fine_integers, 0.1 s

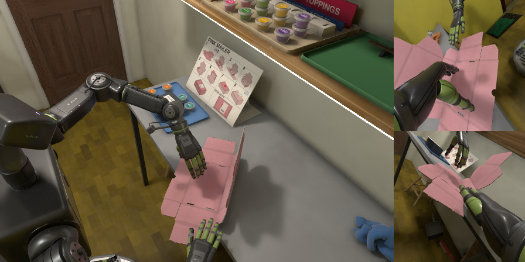R 401 -223 801, 32 28 -91, 67 61 42, 30, tips 55 104 74, 27 143 97, 4 154 102, -17 145 98, -40 123 85. L 514 62 891, 13 0 -99, 7 100 1, 96, tips 21 8 125, 21 -106 124, 4 -108 126, -13 -108 121, -29 -106 101. Base. Camera 165 -611 1775, 36 64 -68, 87 -50 0
40117,-22332,80149,11745,26480,5811,2992,5524,10364,7442,2673,14340,9719,428,15373,10183,-1739,14458,9785,-3987,12323,8516,51384,6239,89119,1099,30128,27,9600,2095,820,12450,2101,-10622,12402,399,-10785,12554,-1254,-10847,12122,-2901,-10592,10109,0,0,0

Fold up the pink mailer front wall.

40107,-22331,80149,11744,26480,5812,2987,5526,10359,7447,2676,14336,9725,435,15370,10187,-1735,14466,9775,-3993,12328,8526,52123,5720,88671,1294,30183,-8,9140,1472,409,12452,2108,-10147,12593,400,-10150,12573,-1263,-10168,12166,-2821,-10077,10448,1,-4,-1
